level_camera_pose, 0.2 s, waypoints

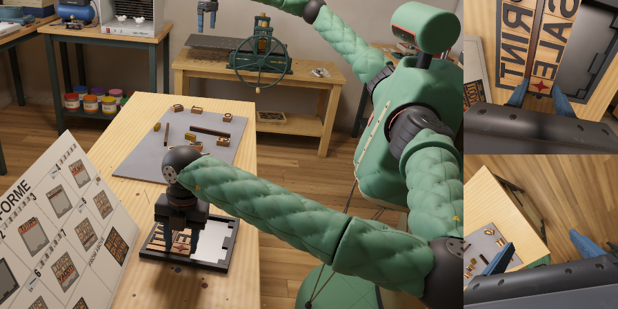R -84 352 1813, 0 100 0, 39 0 92, 110. L -65 617 680, 0 100 0, 99 0 -17, 48. Base. Camera 652, 4 48 88, 100 -8 0
R479588703500600500539500592110 L484654420500600500599500483048 B500500500

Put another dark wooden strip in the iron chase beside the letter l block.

L483648422500600500599500484048
